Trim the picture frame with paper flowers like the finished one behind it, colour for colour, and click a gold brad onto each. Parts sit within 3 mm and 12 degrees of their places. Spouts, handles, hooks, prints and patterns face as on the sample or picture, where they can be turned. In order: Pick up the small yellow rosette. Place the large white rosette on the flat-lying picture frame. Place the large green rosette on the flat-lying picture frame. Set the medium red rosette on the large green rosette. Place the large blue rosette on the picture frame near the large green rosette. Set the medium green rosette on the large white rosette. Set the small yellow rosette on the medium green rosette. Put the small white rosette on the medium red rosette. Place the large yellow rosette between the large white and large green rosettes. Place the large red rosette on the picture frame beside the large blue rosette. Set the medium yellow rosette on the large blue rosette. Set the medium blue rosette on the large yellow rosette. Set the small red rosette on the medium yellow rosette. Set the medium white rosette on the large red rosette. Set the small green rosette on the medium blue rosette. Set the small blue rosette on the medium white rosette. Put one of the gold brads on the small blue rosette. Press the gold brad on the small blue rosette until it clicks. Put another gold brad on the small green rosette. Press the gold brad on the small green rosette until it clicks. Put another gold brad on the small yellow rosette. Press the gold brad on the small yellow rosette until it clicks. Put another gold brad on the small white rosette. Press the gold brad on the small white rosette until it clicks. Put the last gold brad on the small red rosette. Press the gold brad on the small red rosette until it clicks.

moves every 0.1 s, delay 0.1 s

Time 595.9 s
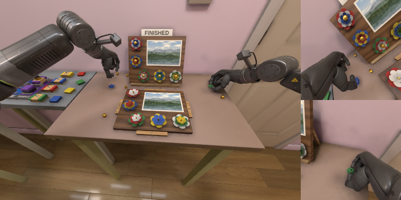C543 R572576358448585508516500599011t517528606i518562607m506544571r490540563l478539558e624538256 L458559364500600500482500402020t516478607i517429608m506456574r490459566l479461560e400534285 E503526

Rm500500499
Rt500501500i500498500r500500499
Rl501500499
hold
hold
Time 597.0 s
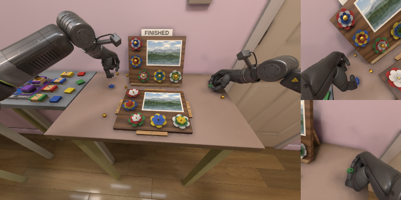C543 R572575358448585508516500599009t517528606i518562608m506544571r490541563l479540557e624537256 L458559364500600500482500402020t516478607i517429608m506456574r490459566l479461560e400534285 E503526

R500490499l500500501
R500488499m500500501r500500501
R499489499
R499493499
hold
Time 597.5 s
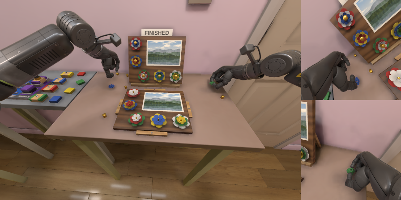C543 R572571358448585508516500599009t517528606i518562608m506544572r490541564l478540558e624536256 L458559364500600500482500402020t516478607i517429608m506456574r490459566l479461560e400534285 E503526

Rm500500501
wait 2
R499497498500500499500
R499495496500500497500
R498493493501499494500l501500501
R498494490502498491500
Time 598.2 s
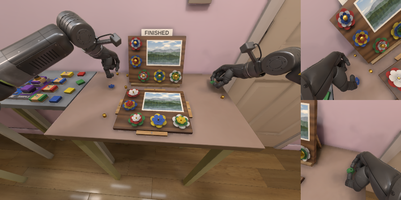C543 R572570356452587508515499599009t517528606i518562608m506543573r490541565l479540558e624535255 L458559364500600500482500402020t516478607i517429608m506456574r490459566l479461560e400534285 E503526

R497494486502497488500
R496495483502497485500
R495495481502496483500
R495497480502496482500
R495498480503496482500e500489497
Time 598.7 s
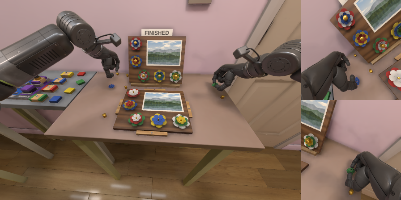C543 R571568348476597510508492599009t517528606i518562608m506543573r490541565l479540559e624531253 L458559364500600500482500402020t516478607i517429608m506456574r490459566l479461560e400534285 E503526

R495498480503496482500e498488497
R495498480502496482500
R495499480502495482500
R496498480502495482500
R496499479503496482500
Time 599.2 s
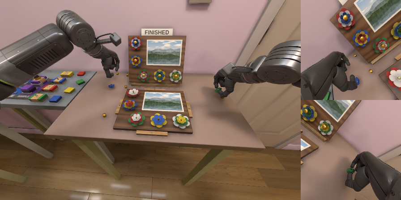C543 R570568338507599514497486599009t517528606i518562608m506543573r490541565l479540559e624526251 L458559364501600500482500402020t516478607i517429608m506456574r490459566l479461560e400534285 E503526

R495499479503496482500
R495500480502496482500
R495500480502496482500
R495500480502496481500
R496500479502496481500
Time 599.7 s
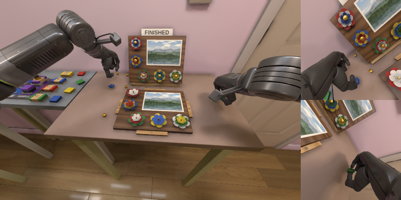C543 R569568329537591520485485598009t517528606i518562608m506543573r490541565l479540559e622522252 L458559364500600500482500402020t516478607i517429608m506456574r490459566l479461560e400534285 E503526

R496500479503496482500e491488506
R496500479503496482500
R496500479502496482500
R496502479502496482500
R496502480502496482500
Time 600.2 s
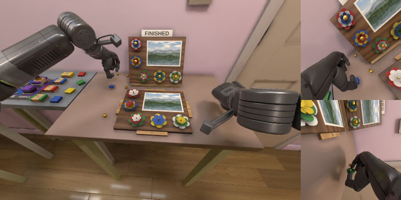C543 R570574318562573528473487595009t517528606i518562608m506543573r490541565l479540559e620523255 L459565364501600500482500402020t516478607i517429608m506456574r490459566l479461560e402540285 E503526

R496502480502496481500
R497501479502496481500
R497501480502496483500
R498500487502498488500
hold
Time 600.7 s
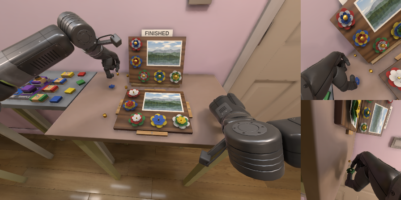C543 R568568310578552535464492593009t517528606i518562608m506543573r490541565l479540559e612514261 L458560364501600500482500402020t516478607i517429608m506456574r490459566l479461560e400534286 E503526

R500500498500500498500
hold
R500499499
hold
R499499500
R499500500500500499500
R500500501500499496500
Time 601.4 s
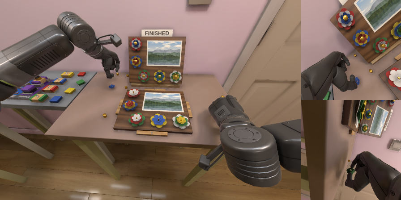C543 R569574310580549535463493593009t517528606i518562608m506543573r490541565l479540559e611519263 L459565364501600500482500402020t516478607i517429608m506456574r490459566l479461560e402540285 E503526

R500501503501499494500
R499502505501498492500
R498503506501498490500
R498502506502498489500
R499502505502498490500
